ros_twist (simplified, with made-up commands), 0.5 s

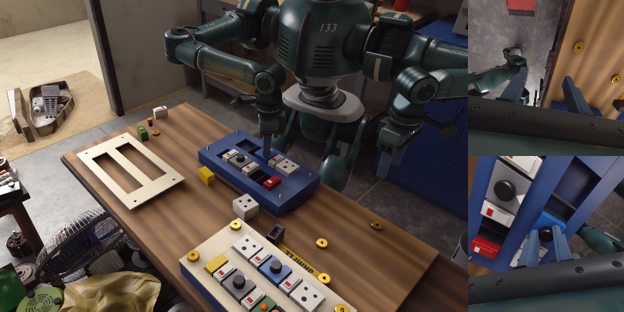R 369 30 81, 1 1 -100, -83 -56 -1, 21. L 328 341 137, 1 0 -100, 98 -20 0, 56. Base. Camera 1070 424 672, -64 -46 -61, -58 81 0

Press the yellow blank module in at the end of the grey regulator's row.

right_twist: {linear: {x: 0.000, y: 0.000, z: 0.007}, angular: {x: 0.00, y: 0.00, z: 0.00}}
right_gripper: {position: 0.034}
left_twist: {linear: {x: 0.000, y: 0.000, z: 0.000}, angular: {x: 0.00, y: 0.00, z: 0.00}}
left_gripper: {position: 0.056}
cmd_vel: {linear: {x: 0.000, y: 0.000}, angular: {z: 0.000}}
